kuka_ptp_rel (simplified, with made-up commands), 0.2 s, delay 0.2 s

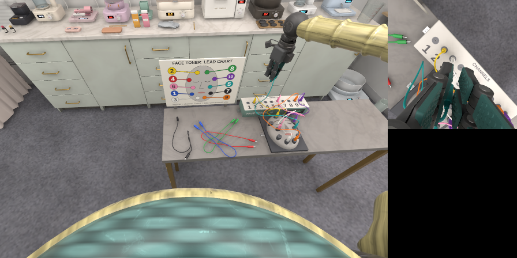R joints 102 49 67 81 101 75 -5, 870 -379 257, 5 4 -100, 56 -83 -1, 11. Torso joints 790. Base. Camera 124 -1 810, 60 0 -80, 0 -100 0

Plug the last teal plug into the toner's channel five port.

PTP_REL {A1 -2.22, A2 -4.65, A3 -2.16, A4 -8.50, A5 0.71, A6 5.48, A7 -4.05}
GRIP(5.8)
